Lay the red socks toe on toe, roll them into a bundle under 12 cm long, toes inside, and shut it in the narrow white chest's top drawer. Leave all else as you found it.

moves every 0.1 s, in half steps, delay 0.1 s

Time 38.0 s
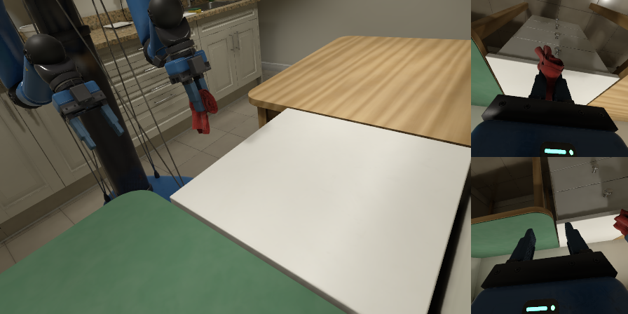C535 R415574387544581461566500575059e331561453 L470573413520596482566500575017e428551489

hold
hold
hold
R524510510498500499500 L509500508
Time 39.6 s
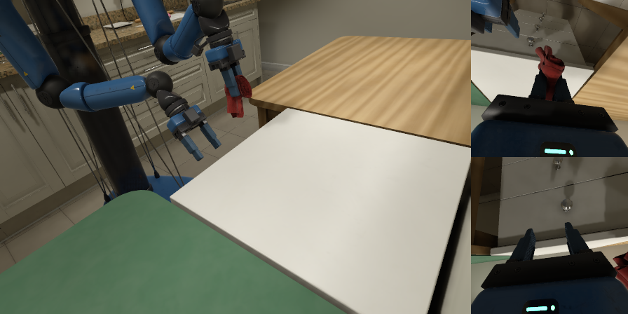C535 R472610412551574456565500576059e366558444 L495574434521596482566500576017e436553499

R544548519 L525500524
R523526511 L512498512
hold
hold
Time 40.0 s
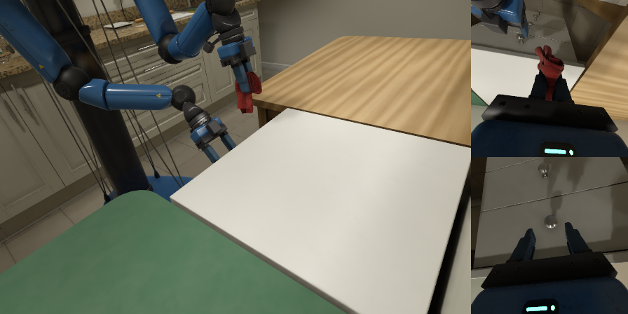C535 R481619415551574456565500576059e373555444 L500574439521596482565500576017e438553500

hold
hold
hold
hold
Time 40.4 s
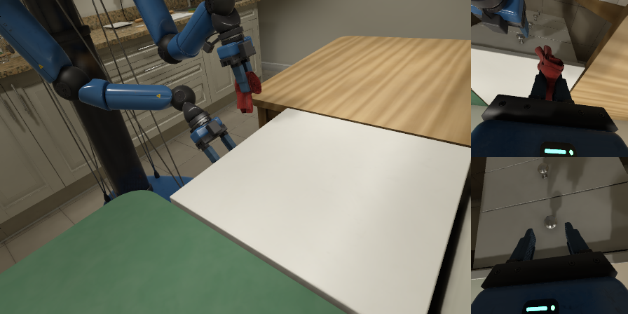C535 R480619415551574456565500576059e373556444 L500574438521596482565499576017e437553500

hold
hold
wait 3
R510512492
R519526483
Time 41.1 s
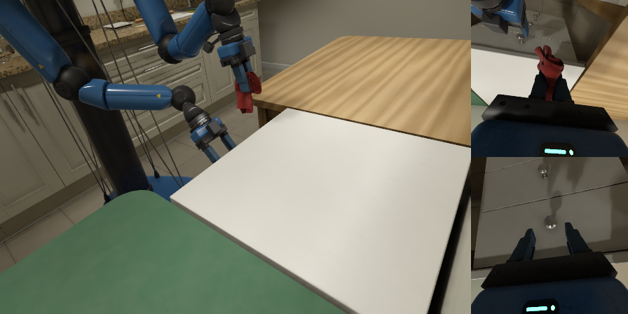C535 R481619415551574456565500576059e374555444 L500574438521596482565499576017e438553500

R526532480
R526534480
R525532482
R518526485
